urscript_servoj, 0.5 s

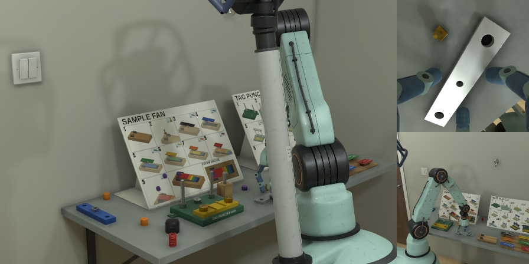R joints 37 16 127 13 29 126, 282 -227 22, 1 -1 -100, -99 -11 -1, 58, tips 0 -36 147, 33 19 147, -32 19 147. Torso joints 187. Base. Camera -838 1209 685, 69 -68 -25, -70 -71 0
servoj([0.6377, 0.2738, 2.2109, 0.2322, 0.5070, 2.1972])
rq_move(151)
set_thumb([0.000, -0.036, 0.147])
set_index([0.033, 0.019, 0.147])
set_middle([-0.032, 0.019, 0.147])
set_torso([0.187])
set_base([0.000, 0.000, 0.0000])

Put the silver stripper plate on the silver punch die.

servoj([0.6325, 0.2958, 2.2155, 0.2430, 0.4800, 2.1959])
rq_move(205)
set_thumb([0.000, -0.025, 0.146])
set_index([0.025, 0.014, 0.146])
set_middle([-0.020, 0.011, 0.146])
